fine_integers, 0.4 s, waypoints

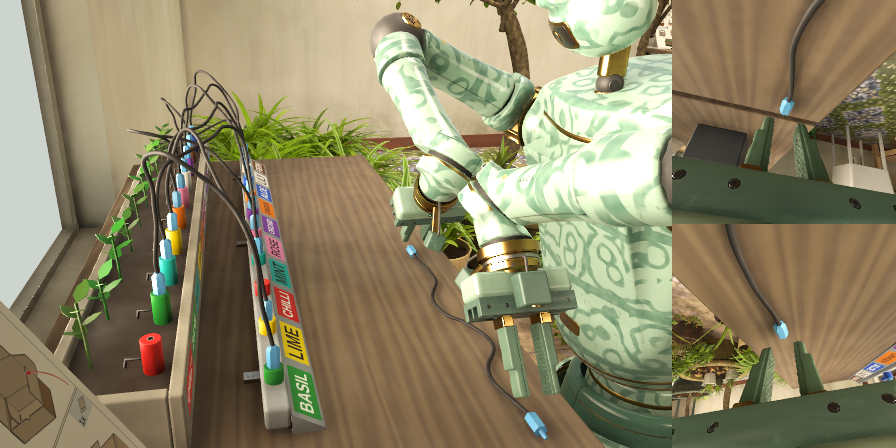R 405 -117 47, -1 -64 -77, 100 0 -1, 23. L 406 305 47, 1 64 -77, -100 0 -1, 23. Base. Camera 709 773 437, -17 -91 -37, -98 18 1
40546,-11670,4674,18181,18210,-6720,2337,40634,30464,4735,-18201,18130,6513,2336,0,0,0

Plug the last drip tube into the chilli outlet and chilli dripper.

40627,-12108,1628,18233,18258,-6660,2337,40640,31063,1664,-18211,18145,6514,2336,4,22,-1
